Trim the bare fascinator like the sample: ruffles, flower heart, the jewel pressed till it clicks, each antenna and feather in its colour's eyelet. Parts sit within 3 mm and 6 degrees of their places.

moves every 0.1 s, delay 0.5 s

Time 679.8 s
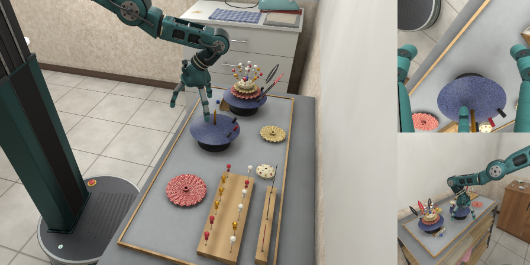C539 R496642466500600500600500491148t500416653i573542653m427542653e453559468

hold
R501500502499497499500t500506500i495497500m505497500
R504500505497493498500t500512500i490494500m510494500
R507500509495489498500t500508501i497498501m503498501
R510500512494485497500t500507502i490494503m510494503
R510500513493483496500t500497499i499499499m501499499
R510501513492482495500t500499499
R509500511492482495500t500500499i501501498m499501498
R508500510493482496500t500506501i493496501m507496501
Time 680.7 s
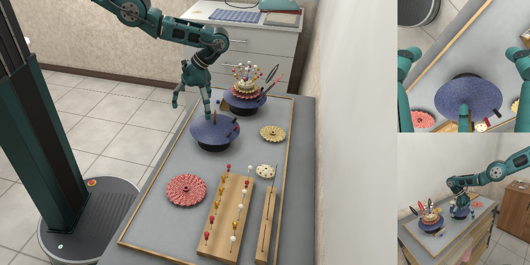C539 R497642467502600498600498497134t500425653i565538653m435538653e453560469

R506500508493482496500t500517502i478487502m522487502
R505501507493482496500t500504500i496498501m504498501
R502501504493482496500t500495498i508504498m492504498
R500499501493482497500t500491498
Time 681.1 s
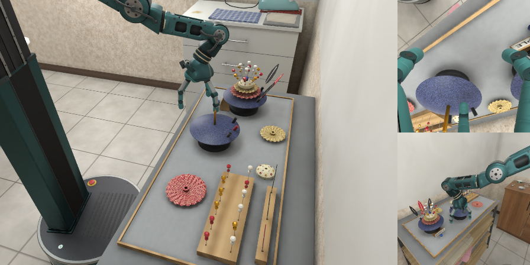C539 R502642471509599489598494521130t500425653i563536653m437536653e453560477

R496498498493482497500
R493497494494482498500
R488495489494481498500
R484492484494481499500
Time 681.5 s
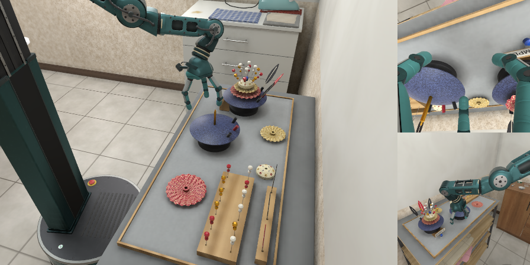C539 R505642474518597482588492546107t500435654i552530655m448530655e448565483

R478488478494481500500
R473483472494481501500
R469479467495482501500
R467475464495483502500
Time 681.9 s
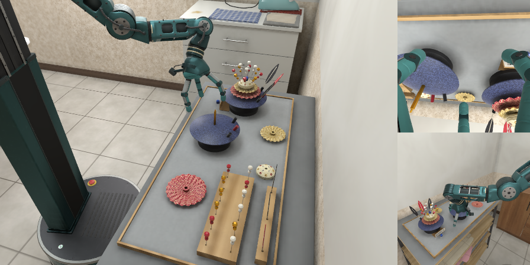C539 R503641473526594480573494568127t500428652i562536652m438536652e438575484

R467472463495485503500
R467470463496486503500
R468470463497487503500
R468469463496488503500
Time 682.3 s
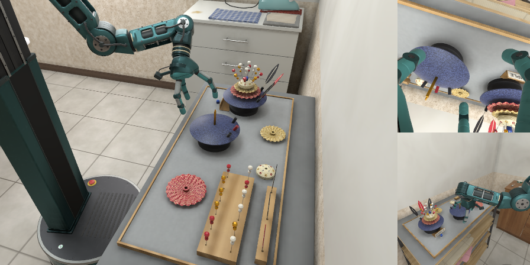C539 R494636464531593480552501586127t500428652i562536652m438536652e422587480

R468469464496489503500
R468469465497489504500
R472473469497490503500
R477478474497492503500
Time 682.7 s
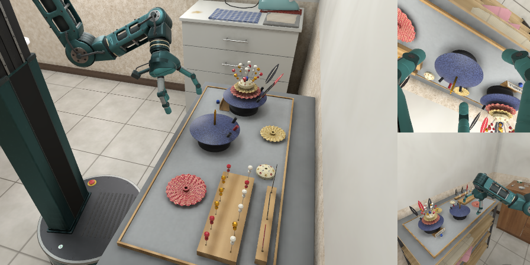C539 R480624449532593482532507594127t500428652i562536652m438536652e407594474

R485486483498495502500
R494493493
hold
hold
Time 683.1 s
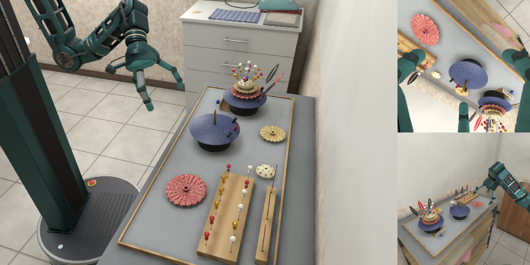C539 R467611434531594484516512598127t500428652i562536652m438536652e398596471

hold
hold
B500500498
B500500489
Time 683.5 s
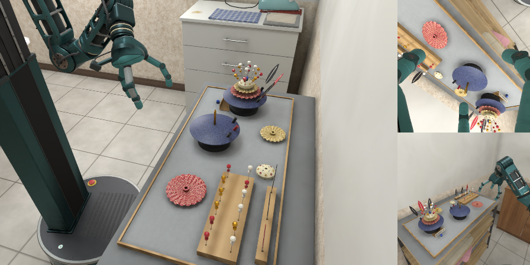C539 R461606428530594484510514599127t500428652i562536652m438536652e396596469

R500500500 B500500472
R499500499 B500500453
B500500439
R499500498 B500500433
B500500433
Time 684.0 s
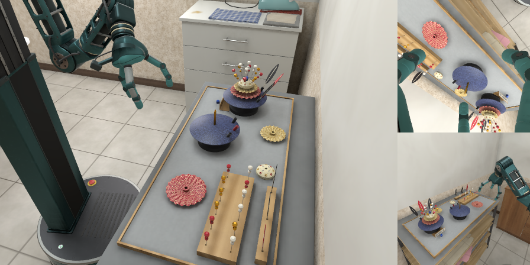C539 R461607428530594483510514598127t500428652i562536652m438536652e396596469

B500500441
B500500455
B500500473
R501500501 B503500491
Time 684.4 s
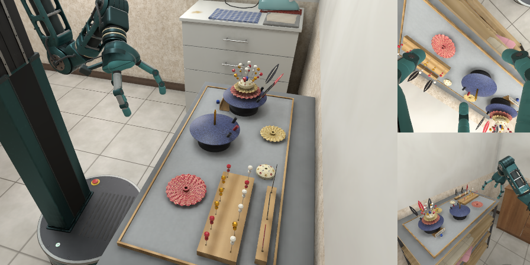C539 R455607417528594480521514597127t500428652i562536652m438536652e395596465

B513500501
B529500502
B544500501
R507503498 B554500500
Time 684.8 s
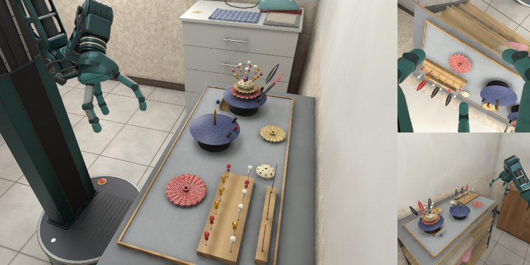C539 R444607402524594476537514592127t500428652i562536652m438536652e393596460

B559500500
B559500500
B552500500
B540500500
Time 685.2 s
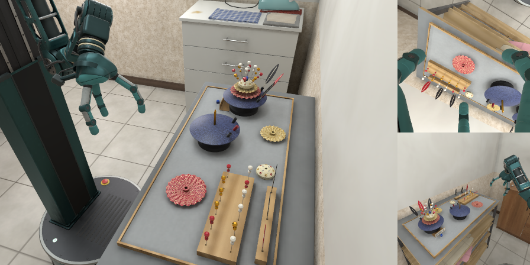C539 R446606400524594475539514591127t500428652i562536652m438536652e398596457

B524500500
B508500503
B500500515
B499500529
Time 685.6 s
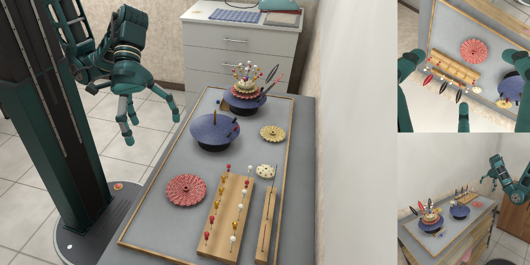C539 R470607390523594475539514591127t500428652i562536652m438536652e419596449

B500500536
B500500528
hold
hold
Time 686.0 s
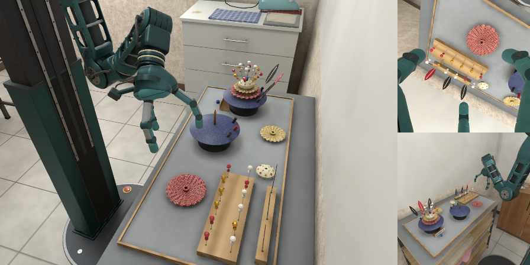C539 R481607386523594476539514591127t500428652i562536652m438536652e430596444

hold
hold
hold
hold
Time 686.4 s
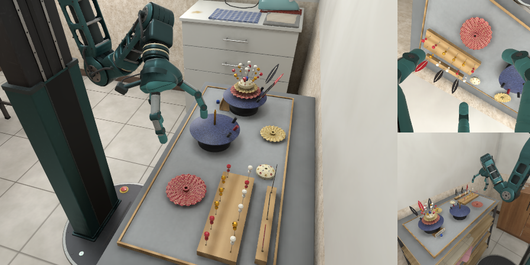C539 R485606393526594477531514594127t500428652i562536652m438536652e430596447

R501500500
hold
hold
R500504499501496502500
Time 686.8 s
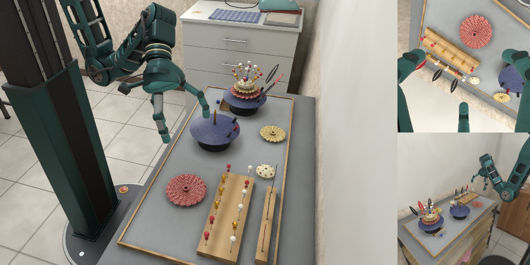C539 R486607393526594477531514594127t500428652i562536652m438536652e431596447

R501511498502491504500
R502521496502486506500
R503531495502483508500
R503537494503482509500
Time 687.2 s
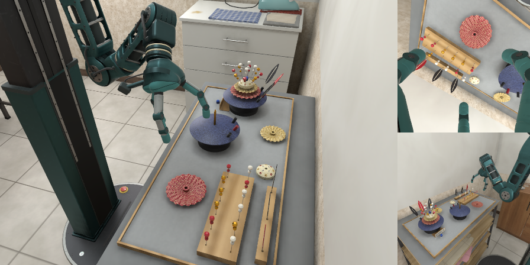C539 R486607393525594477531514594127t500428652i562536652m438536652e431596447

R503540494503482508500
R503543494503482508500
R504545495503481508500
R504545494503481508500
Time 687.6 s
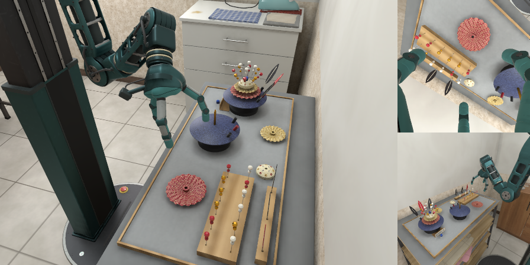C539 R486611393523596482519513597127t500428652i562536652m438536652e429596447

R504545494503482508500
R504542495502483507500
R503538496502485506500
R501529498501490504500
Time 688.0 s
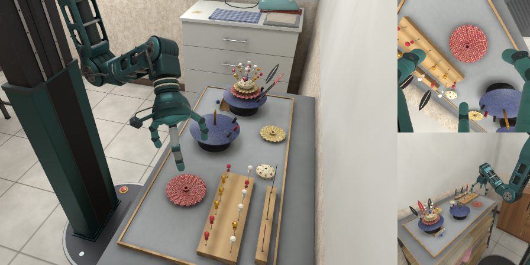C539 R487627390514599491493510599127t500428652i562536652m438536652e427596447

R500520500
R500511501500499500500
hold
R500500500
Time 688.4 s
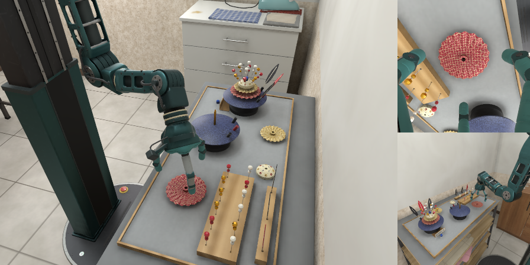C539 R488646388504600498466503594127t500428652i562536652m438536652e428596446

hold
hold
R501503500500502500500
R501508500500503500500
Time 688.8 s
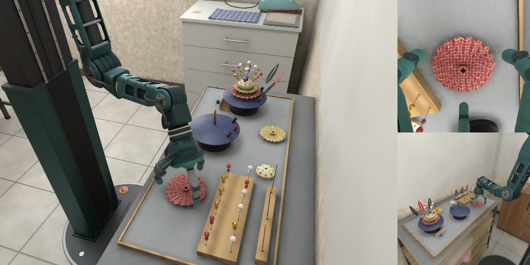C539 R489655388500600500458500591127t500428652i562536652m438536652e429596445

R501511500
R500512500
R501510500
R500508500
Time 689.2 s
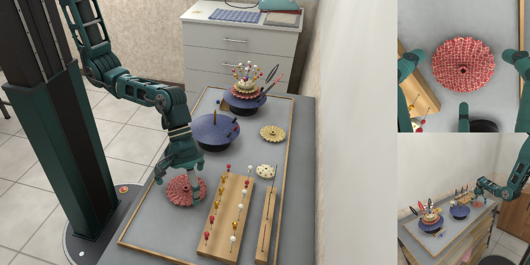C539 R489655388500600500458500591127t500428652i562536652m438536652e429596445

R500504500
R500502500
hold
Rt500508500i494497500m506497500
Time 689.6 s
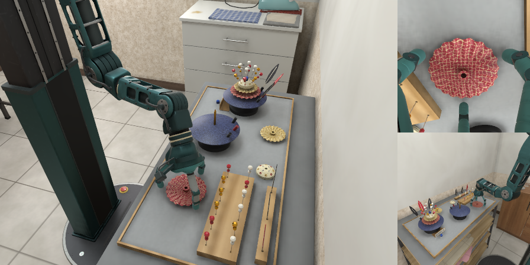C539 R489660388500600500460500592127t500428652i562536652m438536652e430596444

Rt500513500i490494500m510494500
Rt500512500i489494500m511494500
Ri495497500m505497500
Rt500494501i497498501m503498501
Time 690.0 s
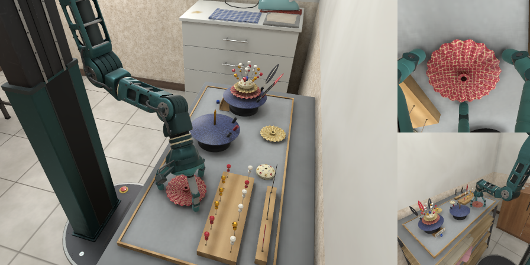C539 R489661388500600500460500592127t500428652i562536652m438536652e430596444

Rt500498501i492495501m508495501
Rt500504501i488493501m512493501
Ri487492500m513492500
hold
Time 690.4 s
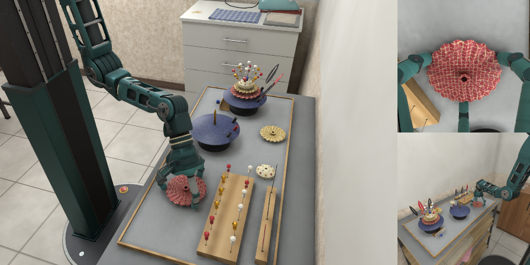C539 R489661388500600500460500592109t500438652i555532652m445532652e430596444

hold
hold
hold
hold
hold
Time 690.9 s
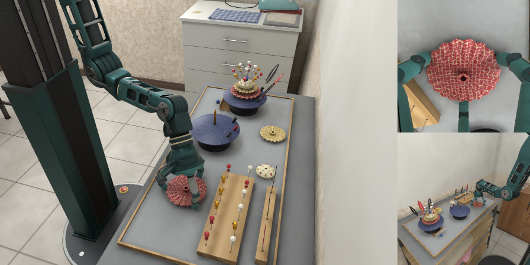C539 R489661388500600500460500592108t500437653i553531653m447531653e430596444

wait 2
R501490502
R502478505500501501500
R506467516500502501500
R510462527500502500500
R514460537500503500500
R516462541500503500500
R518464544500503500500
R519466546501503500500
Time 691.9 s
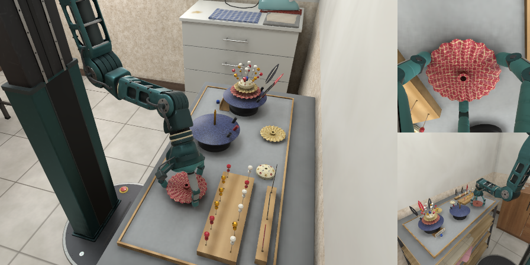C539 R489657389500600500461500592108t500437653i553531653m447531653e430596445

R520469547501503501500
R520472549501503501500
R521477551501503501500
R521481551501503500500
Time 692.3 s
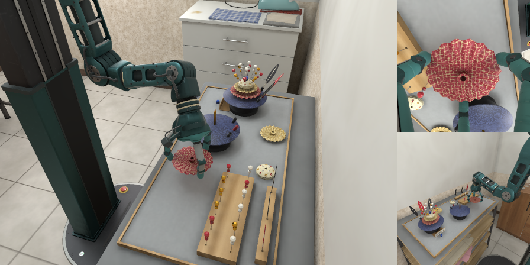C539 R495641402500600499464501593108t500437653i553531653m447531653e430596448

R519489547501503500500
R516496540
R510505525501502501500
R505510513
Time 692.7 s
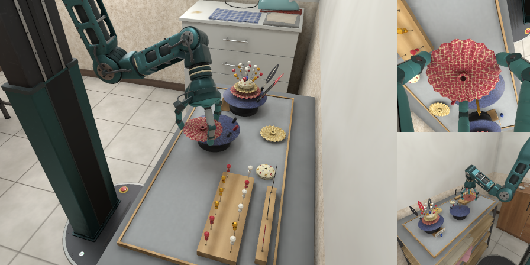C539 R502629421500600499468501595108t500437653i553531653m447531653e436595450

R502508504500501500500i487494500
R500503501i487494500
R500500500i487494500
Ri487494500
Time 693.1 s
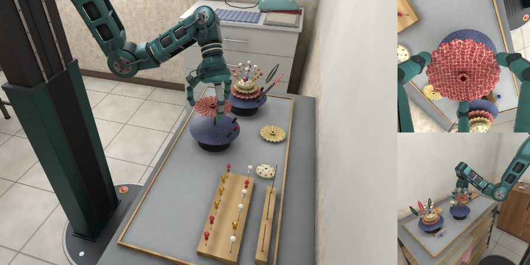C539 R510624440500600499472501596108t500437653i553531653m447531653e445593455

Ri487494500
R500503500i487494500m513494500
R501505501i487494500m513494500
R500506501i487494500m513494500
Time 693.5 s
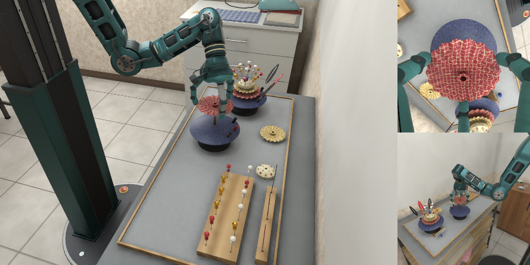C539 R512626444500600499473501596108t500437653i553531653m447531653e446592456

R500505500i487494500m513494500
R500506500i487494500m513494500
R500506500i487494500m513494500
R500506500i487494500m513494500
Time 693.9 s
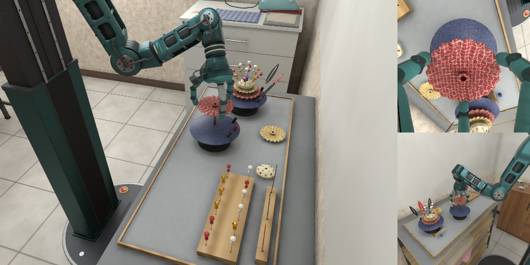C539 R512627444500600499473500596108t500437653i553531653m447531653e446592456

R500505500i487494500m513494500
R500503500i487494500m513494500
Ri487494500m513494500
Ri487494500m513494500
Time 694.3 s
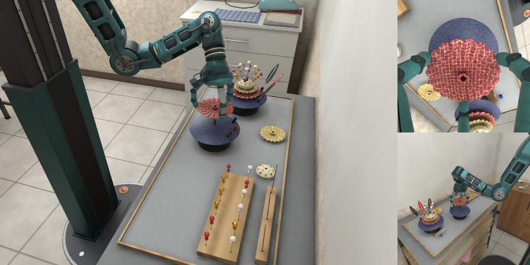C539 R512629444500600500473500596108t500437653i553531653m447531653e445593456

Ri487494500m513494500
R500502500i487494500m513494500
R500509500i487494500m513494500
R500518500i487494500m513494500
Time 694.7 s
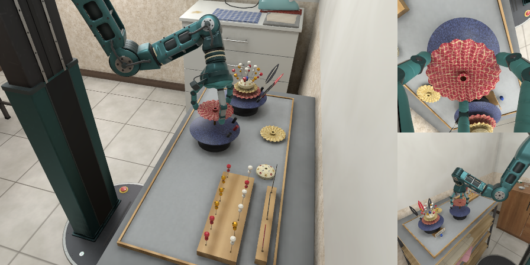C539 R512631444500600499473500596108t500437653i553531653m447531653e445593456

R500523500i487494500m513494500
R500523500i487494500m513494500
R500519500i487494500m513494500
R500515500t500503500i490496500m510495500
R500508500t500501500i497499500m503498500
R499503500t500499500i501500500m499500500
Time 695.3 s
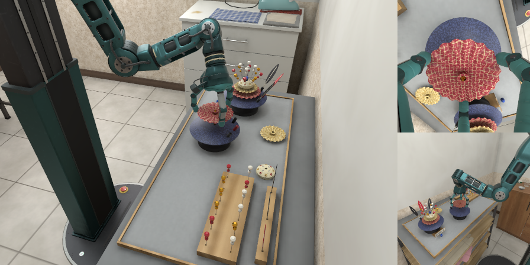C539 R512635444499600499473500596108t500437653i553531653m447531653e444593456

Rt500499500m499501500
Rt500498500i501501500m499501500
Rt500497500i502501500m498501500
hold
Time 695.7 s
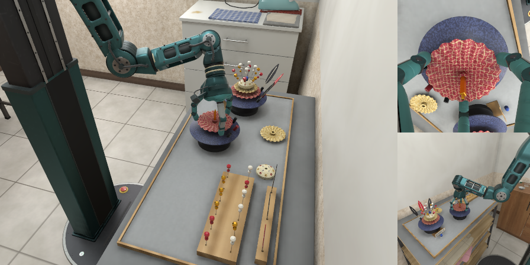C539 R512643444499600499473500596108t500437653i553531653m447531653e442593456

Rt500499500i502501500
hold
Rt500500499
Rt500500499
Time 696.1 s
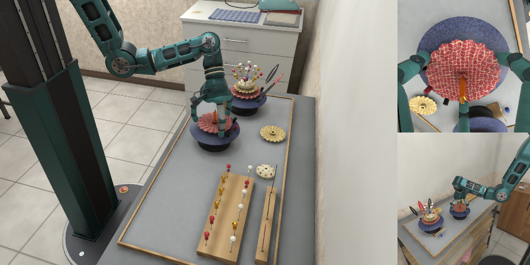C539 R512643444500600499473500596111t500435653i555532652m445532652e442594456

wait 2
R501492501t500495500i505503500m495503500
R503484504m494503500
R511483514500497500500
R520487525500495500500t500506500i497498500m503498500
R533492528500492500500t500509500i491495500m509495500
R541496523500491500500t500510500i490494500m510494500
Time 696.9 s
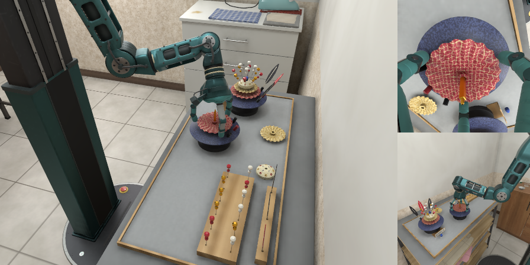C539 R512643444500600499473500596115t500433652i557533652m443533652e442594456

R547499507501490500500t500501500i498499500m502499500
R546500491501490500500t500503501i495497501m505497501
R537500480501492499500t500498500i497498500m503498500
R525500479500494499500t500502500
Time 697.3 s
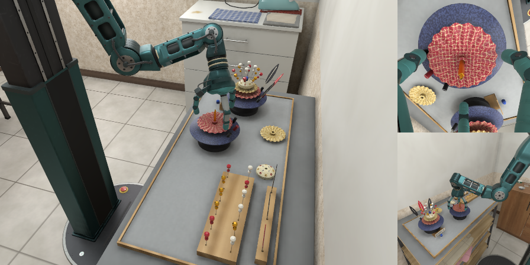C539 R516638449500600499470500595124t500430653i561535653m439535652e446592458

R512500485t500503499
R504499494t500502500i498499500m502499500
Rt500505500i493496500m507496500
Rt500501500i499500500m501500500
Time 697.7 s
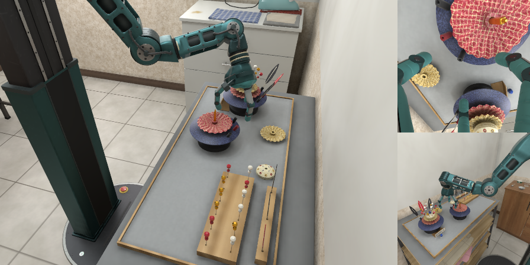C539 R534637453499600500457500590107t500437653i553531653m447531653e461585460

Rt500501500i502501500m498501500
hold
Re500504500
R500499500e501508500
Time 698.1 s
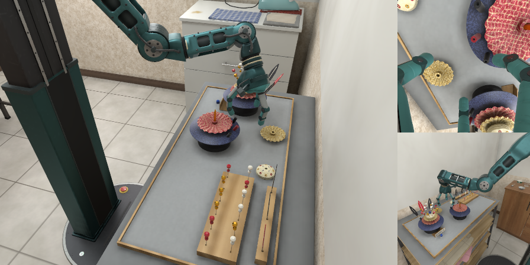C539 R540637447499600500453500588100t500440653i549529653m450529653e467582458

Re501512500
Re502513500
Re502515500
Re503517500
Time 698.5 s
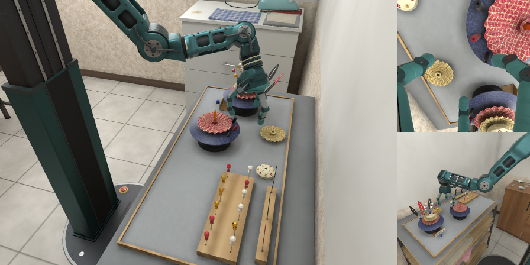C539 R540637447500600500453500588097t500442653i549528653m451528653e466582458

Re504518500
Re504518500
Re505518500
Re505518500
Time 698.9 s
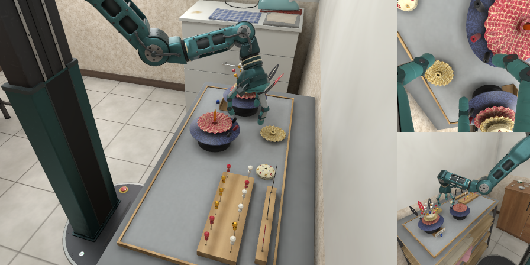C539 R540637447500600500453500588098t500442653i549528653m451529653e467586458

Re506518500
Re506517500
Re506517500
R500500500e506515500
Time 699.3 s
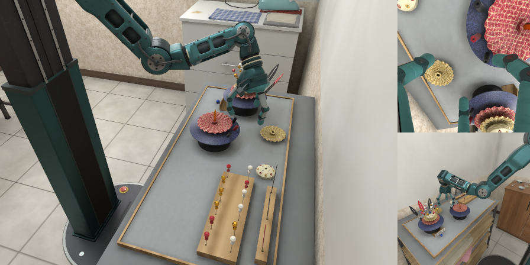C539 R540637447500600500453500588098t500442653i549528653m451529653e468593458

Re505512500
Re504509500
Re504507500
R500501500
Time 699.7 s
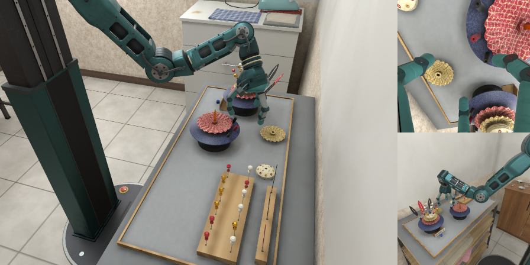C539 R540637447500600500453500588098t500442653i549528653m451529653e470601458

hold
hold
hold
hold
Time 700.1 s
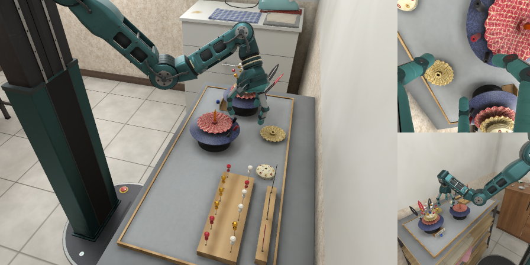C539 R540637447500600500453500588098t500442653i549528653m451529653e472606458

R508504500
R519508500
R531513501499499500500
R538517502499498500500
R540522504499497499500
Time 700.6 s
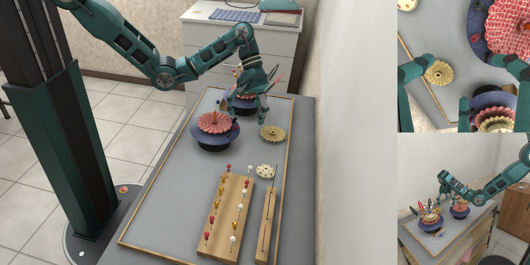C539 R540637447500600500453500588098t500442653i549528653m451529653e472607458

R537524506500497499500
R528524507501497499500
R518521506502498499500
R509518503
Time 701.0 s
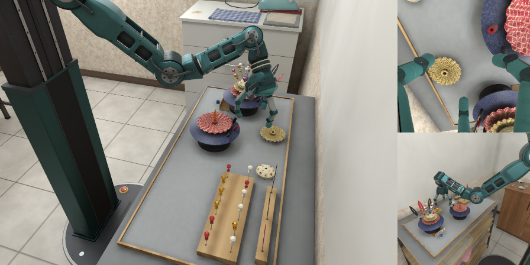C539 R549641448499600499452501588098t500442653i549528653m451529653e477603458

R503514501
R500509500
hold
hold
